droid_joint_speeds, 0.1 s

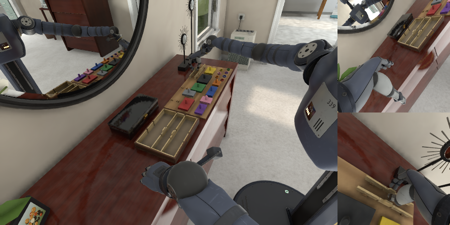R joints 39 65 -19 43 72 -55 -19, 531 -727 823, 1 0 -100, 95 -31 1, 17, tips 15 30 125, 24 63 126, 7 63 125, -10 40 66, -21 39 60. L joints 101 63 -100 109 -90 51 -173, 539 225 951, 0 0 -100, -77 64 0, 96, tips 15 12 123, 21 -106 124, 4 -106 125, -13 -107 122, -28 -104 102. Torso joints 627. Base. Camera 443 475 1461, 19 -73 -65, -98 -18 -9

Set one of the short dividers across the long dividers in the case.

[0.00, 0.00, 0.00, 0.00, 0.00, 0.00, 0.00, 0.89, 0.000, 0.061, 0.000, 0.000, -0.051, 0.000, 0.000, -0.039, 0.001, 0.000, 0.000, 0.000, 0.000, 0.000, 0.000, 0.00, 0.00, 0.00, 0.00, 0.00, 0.00, 0.00, 0.00, 0.000, 0.000, 0.000, 0.000, 0.000, 0.000, 0.000, 0.000, 0.000, 0.000, 0.000, 0.000, 0.000, 0.000, 0.000, 0.000, 0.000, 0.000, 0.00]
